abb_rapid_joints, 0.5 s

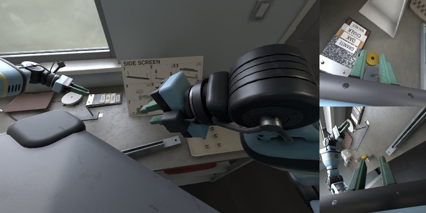R joints 91 2 -53 123 -109 86 106, 313 138 328, -1 74 -67, 0 -67 -74, 26. L joints 91 96 -92 73 -25 66 -80, 398 604 131, 46 -61 -64, -61 -75 27, 25. Torso joints 426. Base. Head 29 49. Camera 172 37 553, 58 31 -75, 48 -88 0
T_ROB_R: MoveAbsJ [91.0,2.4,-53.3,123.0,-108.7,85.7,106.0], vmax, fine, tool0;
T_ROB_R: g_MoveTo 26.1;
T_ROB_L: MoveAbsJ [91.0,95.7,-91.6,73.3,-25.0,66.0,-80.0], vmax, fine, tool0;
T_ROB_L: g_MoveTo 24.8;
Set_torso [426.5];
Set_base [0.0,0.0,0.0];
Set_head [28.5,48.7];

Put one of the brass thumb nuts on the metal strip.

T_ROB_R: MoveAbsJ [91.0,2.4,-53.3,122.9,-108.6,85.7,105.9], vmax, fine, tool0;
T_ROB_L: MoveAbsJ [88.0,96.3,-101.9,68.4,-6.4,46.5,-101.8], vmax, fine, tool0;
T_ROB_L: g_MoveTo 12.1;
Set_base [-0.3,0.0,0.0];
